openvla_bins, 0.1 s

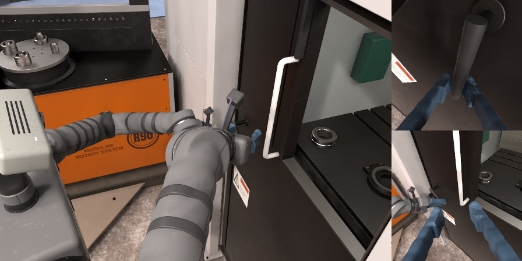R 105 10 752, 41 -12 91, 90 23 -38, 42. L 163 67 1225, 81 37 47, 56 -23 -79, 17. Camera 1874, -1 -77 -64

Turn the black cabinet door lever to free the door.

137 123 143 127 129 132 86 129 126 123 117 122 121 33
